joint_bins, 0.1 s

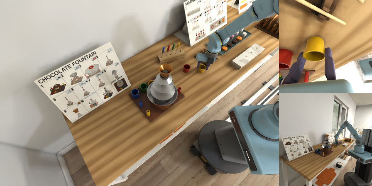R joints 77 42 12 113 -10 43 -152, 250 -390 819, 7 24 -97, -96 30 1, 44. Torso joints 490. Camera 659 190 1555, 4 -50 -87, -100 4 -7

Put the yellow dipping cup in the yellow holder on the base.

128 128 128 128 128 128 128 120 128
